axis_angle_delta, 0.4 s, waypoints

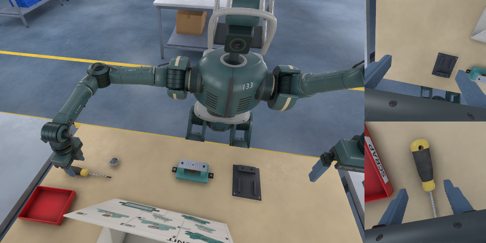R 427 -556 69, 0 -5 -100, -100 -1 0, 62. L 483 256 332, 0 0 -100, 0 -100 0, 110. Base. Camera 773 -70 790, -66 -12 -74, -17 99 -1

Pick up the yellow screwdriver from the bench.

right position: 0.0 -0.1 -0.9; rotation: -0.70 -0.65 0.31 0.3
left position: 0.0 0.0 0.0
base: 0.0 0.0 0.0
